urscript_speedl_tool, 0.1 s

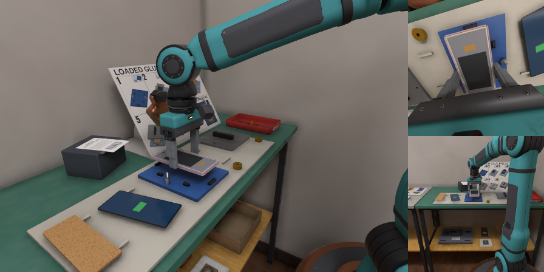R -53 259 530, 0 100 0, -56 1 -83, 76. Camera 321, 0 36 93, 100 1 0

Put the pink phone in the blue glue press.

speedl(in_tool([0.000, 0.002, 0.028, 0.00, 0.00, 0.00]), a=5)
rq_move(91)
